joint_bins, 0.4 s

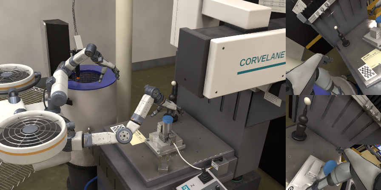R joints 90 24 -34 61 37 -98 18, 610 -223 199, 6 1 -100, 99 -9 6, 96, tips 57 -29 108, 25 126 113, 5 130 118, -10 43 56, -22 41 51. L joints 130 43 -77 89 92 -105 47, 431 170 302, 0 0 -100, -100 0 0, 96, tips 15 12 123, 21 -106 124, 4 -106 125, -13 -107 122, -28 -104 102. Torso joints 461. Camera -275 -1460 1118, 45 77 -46, 87 -49 4

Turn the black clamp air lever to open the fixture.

145 133 132 103 130 131 107 255 135 129 125 129 135 122 128 135 123 128 128 128 128 128 128 128 127 128 128 128 128 128 255 128 128 128 128 128 128 128 128 128 128 128 128 128 128 128 128
